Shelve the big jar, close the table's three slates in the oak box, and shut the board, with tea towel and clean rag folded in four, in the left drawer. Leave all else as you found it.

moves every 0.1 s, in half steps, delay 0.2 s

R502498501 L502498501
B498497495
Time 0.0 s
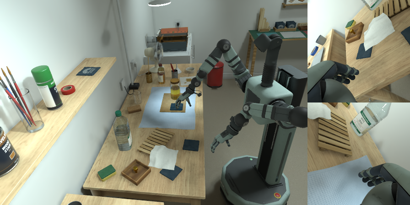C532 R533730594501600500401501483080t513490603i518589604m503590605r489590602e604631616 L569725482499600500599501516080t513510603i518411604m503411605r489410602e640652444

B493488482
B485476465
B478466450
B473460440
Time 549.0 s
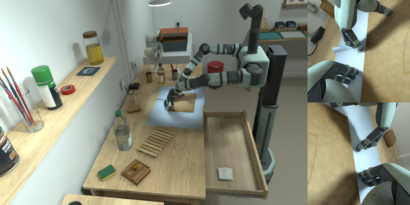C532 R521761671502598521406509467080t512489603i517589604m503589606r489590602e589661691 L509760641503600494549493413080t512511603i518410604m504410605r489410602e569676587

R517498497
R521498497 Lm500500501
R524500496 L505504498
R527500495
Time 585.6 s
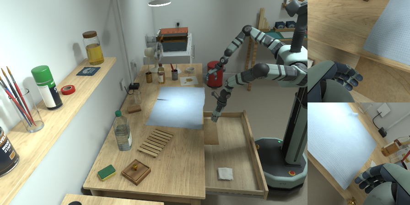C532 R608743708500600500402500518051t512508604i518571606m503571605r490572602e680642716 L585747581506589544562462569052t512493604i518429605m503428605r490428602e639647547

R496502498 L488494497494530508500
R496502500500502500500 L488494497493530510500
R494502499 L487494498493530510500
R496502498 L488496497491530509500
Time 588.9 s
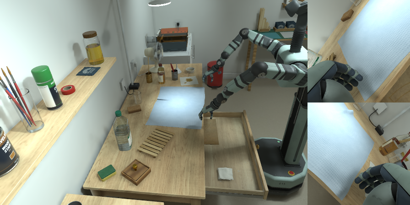C532 R598746708498600501403498523051t512508604i518571606m503571605r490572602e671646713 L567746578500600500597500477052t512493604i518429605m503428605r490428602e635647551

B540500500
B544500500
B547500500
B548500500
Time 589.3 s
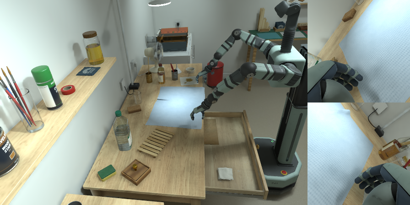C532 R581747711498600500403498523051t512508604i518571606m503571605r490572602e654647716 L550746581500600500597500477052t512493604i518429605m503428605r490428602e618647554

B549500500
B548499500
B545499500
B540500500
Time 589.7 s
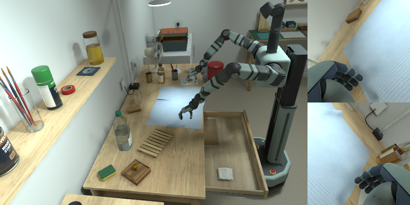C532 R560746716498600501403498523051t512508604i518571606m503571605r490572602e634646720 L529746585500600500597500477052t512493604i518429605m503428605r490428602e598646558

B534500500
B527500500
B520500500
B511500500
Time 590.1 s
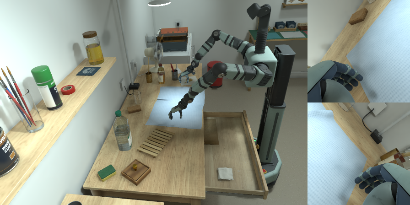C532 R545747718498600500403498523051t512508604i518571606m503571605r490572602e619646723 L514746588500600500597500477052t512493604i518429605m503428605r490428602e583646560

hold
hold
R505506498 L505504498 B500500500
R503518499500498500500 L501518498
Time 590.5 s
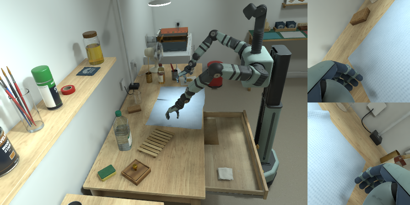C532 R543746719498600500403498523051t512508604i518571606m503571605r490572602e616646724 L511746589500600500597500477052t512493604i518429605m503428605r490428602e580646561

R499532502 L496534500
R499540502500498500500 L497538501501500503500
R504542500500498500500 L503538499
R507538499500498500500 L504536497
